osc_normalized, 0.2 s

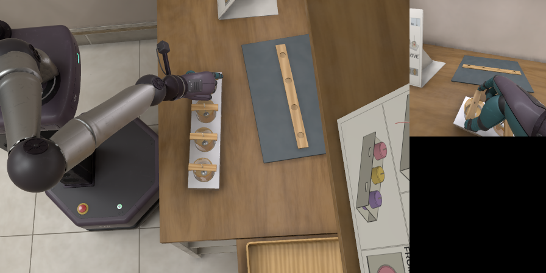R 493 49 903, 4 52 -85, 100 -9 0, 50, tips 15 4 125, 15 92 127, 7 45 63, -10 43 56, -22 42 51. Base. Camera 557 -516 2010, -6 33 -94, 100 -5 -8

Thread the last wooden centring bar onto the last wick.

[-0.003, -0.002, -0.057, 0.000, 0.000, 0.000, 0.27, 0.000, 0.000, 0.000, 0.000, 0.000, 0.000, 0.000, 0.000, 0.000, 0.000, 0.000, 0.000, 0.000, 0.000, 0.000, 0.000, 0.000, 0.000]
